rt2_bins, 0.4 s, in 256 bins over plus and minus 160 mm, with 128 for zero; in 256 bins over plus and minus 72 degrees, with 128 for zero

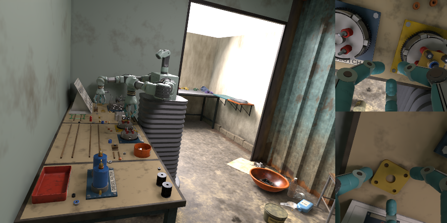R 529 -512 27, 0 0 -100, 10 100 0, 63, tips 0 -40 147, 34 20 147, -34 20 147. L 351 310 133, 0 0 -100, 69 -72 0, 24, tips 0 20 147, 17 -10 146, -18 -10 147. Base. Camera 602 1723 550, -35 -91 -24, -94 32 13

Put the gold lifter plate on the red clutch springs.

0 128 128 125 128 128 128 141 128 128 128 128 128 128 128 128 128 128 128 128 128 128 128 213 128 128 128 128 128 128 128 128 128 128 128 128
